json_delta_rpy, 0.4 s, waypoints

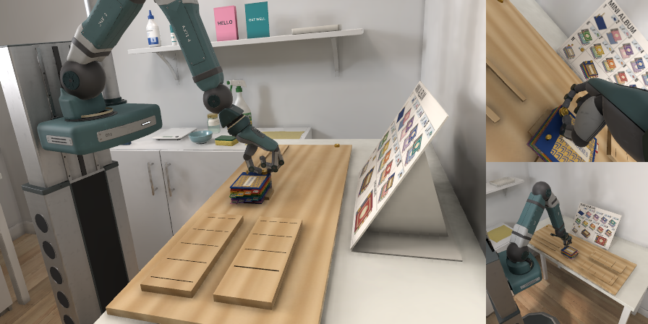R 498 175 57, -5 -2 -100, 94 35 -5, 3, tips 12 34 107, 24 59 109, 6 45 69. Base. Camera 992 -649 414, -53 79 -31, 84 53 -9

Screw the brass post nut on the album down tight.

{"arm": {"position": {"x": -0.6, "y": 0.3, "z": -1.4}, "grip": 0.00, "thumb": {"thumb_x": 10.4, "thumb_y": 9.5, "thumb_z": -6.2}, "index": {"index_x": -4.3, "index_y": -9.0, "index_z": -5.1}, "middle": {"middle_x": 0.0, "middle_y": 0.0, "middle_z": -0.8}}, "base": {"forward": -0.1, "left": 0.0, "turn_left": 0.0}}
